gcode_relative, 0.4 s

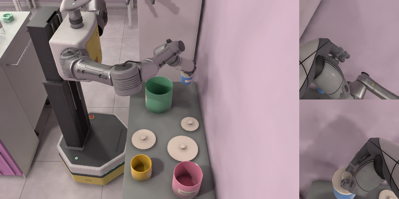R 631 -44 218, 7 48 -88, 99 -14 1, 7, tips 16 35 133, 17 67 135, 7 48 68, -11 47 60. L 372 49 549, 32 -91 -26, -95 -32 -4, 104, tips 9 10 133, 25 -112 135, 6 -113 135, -11 -113 131. Camera 571 -1160 1134, -9 69 -72, 99 13 0

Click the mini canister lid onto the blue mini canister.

T1 G91 G1 X-29.7 Y-82.8 Z23.6 A-0.4 B0.3 C-13.8 S0.0
T2 G91 G1 X-0.3 Y-0.5 Z0.2
